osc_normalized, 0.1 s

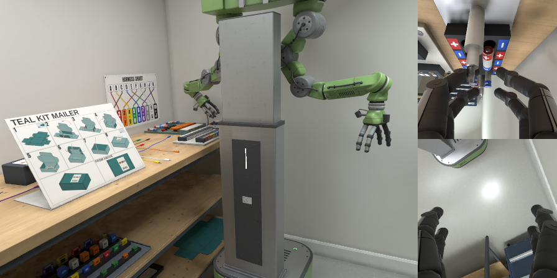R 40 -478 37, 0 0 -100, 89 -46 0, 126, tips 18 -74 147, 18 74 147, -18 74 147, -18 -74 147. L 353 480 93, 13 -69 -72, 98 18 0, 23, tips 19 20 146, 18 -20 146, -18 -20 146, -18 19 146. Base. Camera -1335 -569 370, 82 54 -22, 54 -84 -5

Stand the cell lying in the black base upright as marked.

[0.000, 0.000, 0.000, 0.000, 0.000, 0.000, -1.00, 0.000, 0.000, 0.000, 0.000, 0.000, 0.000, 0.000, 0.000, 0.000, 0.000, 0.000, 0.000, 0.001, 0.001, -0.039, 0.000, 0.000, 0.000, 0.63, 0.000, 0.000, 0.000, 0.000, 0.000, 0.000, 0.000, 0.000, 0.000, 0.000, 0.000, 0.000, 0.000, 0.000, 0.000]
